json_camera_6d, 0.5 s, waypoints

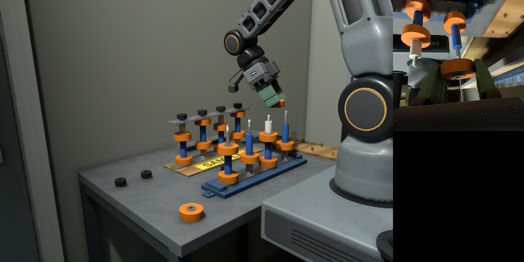R 215 -86 878, 49 87 -6, 50 -23 84, 47. Base. Camera 1182, -3 -97 -25
{"arm": {"position": [0.215, -0.086, 0.878], "rotation": [-0.712, 0.443, 0.545, 0.498, -0.228, 0.837], "gripper": 0.047}, "base": [0.000, 0.000, 0.000]}

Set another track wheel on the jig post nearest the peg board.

{"arm": {"position": [0.241, -0.078, 0.865], "rotation": [-0.712, 0.443, 0.545, 0.498, -0.228, 0.836], "gripper": 0.037}, "base": [0.000, 0.000, -0.001]}
